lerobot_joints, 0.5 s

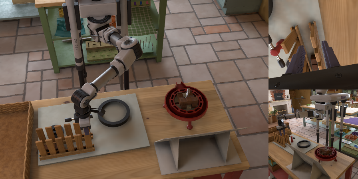R joints -28 109 99 82 70 84 -143, 808 -130 200, 0 0 -100, 100 3 0, 36. Torso joints 676. Base. Camera 1698 -50 1439, -66 11 -74, 16 99 0
{"j1.pos": -28.2, "j2.pos": 109.1, "j3.pos": 99.3, "j4.pos": 82.2, "j5.pos": 69.6, "j6.pos": 83.8, "j7.pos": -143.1, "grip.pos": 33, "t1.pos": 676.5, "forward.pos": 0.0, "left.pos": 0.0, "turn_left.pos": 0.0}

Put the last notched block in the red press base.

{"j1.pos": -27.7, "j2.pos": 108.3, "j3.pos": 100.1, "j4.pos": 82.4, "j5.pos": 70.4, "j6.pos": 82.7, "j7.pos": -143.5, "grip.pos": 33, "t1.pos": 676.5, "forward.pos": -0.1, "left.pos": 0.0, "turn_left.pos": 0.0}
